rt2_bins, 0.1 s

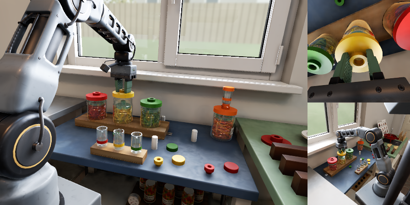R 544 74 173, -1 0 -100, 0 100 0, 32. Base. Camera -116 -356 338, 88 38 -27, 41 -91 5

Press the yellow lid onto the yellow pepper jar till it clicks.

0 128 128 124 128 128 128 201 128 128 128
